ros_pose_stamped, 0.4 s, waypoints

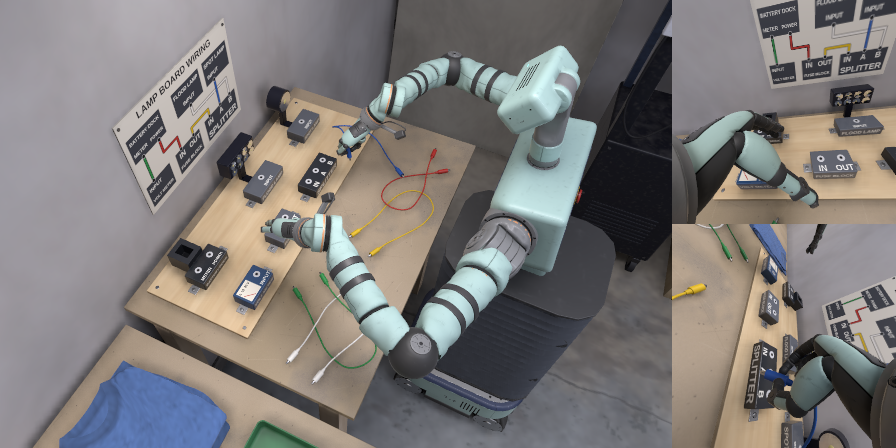R 524 4 1013, 26 -12 -96, 54 84 4, 3, tips 15 26 91, 16 47 93, 6 38 53. L 518 332 1080, 23 -52 -82, -91 -41 0, 81, tips 13 10 103, 18 -89 104, 3 -89 105. Base. Camera 91 931 2120, 26 -51 -82, -89 -45 0
right_pose: {position: {x: 0.5241, y: 0.0037, z: 1.0127}, orientation: {x: 0.279, y: 0.949, z: -0.019, w: 0.143}}
right_gripper: {position: 0.0032}
right_thumb: {thumb_x: 0.0150, thumb_y: 0.0265, thumb_z: 0.0911}
right_index: {index_x: 0.0157, index_y: 0.0467, index_z: 0.0926}
right_middle: {middle_x: 0.0057, middle_y: 0.0379, middle_z: 0.0526}
left_pose: {position: {x: 0.5177, y: 0.3323, z: 1.0797}, orientation: {x: 0.802, y: -0.518, z: 0.249, w: 0.161}}
left_gripper: {position: 0.0806}
left_thumb: {thumb_x: 0.0127, thumb_y: 0.0103, thumb_z: 0.1033}
left_index: {index_x: 0.0178, index_y: -0.0890, index_z: 0.1043}
left_middle: {middle_x: 0.0034, middle_y: -0.0895, middle_z: 0.1053}
base: {forward: 0.0000, left: 0.0000, turn_left: 0.000}

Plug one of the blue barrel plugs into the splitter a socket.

right_pose: {position: {x: 0.5624, y: 0.0188, z: 1.0222}, orientation: {x: 0.254, y: 0.923, z: -0.058, w: 0.282}}
right_gripper: {position: 0.0000}
right_thumb: {thumb_x: 0.0181, thumb_y: 0.0510, thumb_z: 0.0746}
right_index: {index_x: 0.0215, index_y: 0.0236, index_z: 0.0721}
right_middle: {middle_x: 0.0057, middle_y: 0.0374, middle_z: 0.0533}
left_pose: {position: {x: 0.5171, y: 0.3320, z: 1.0801}, orientation: {x: 0.802, y: -0.518, z: 0.249, w: 0.161}}
base: {forward: 0.0004, left: -0.0003, turn_left: 0.000}
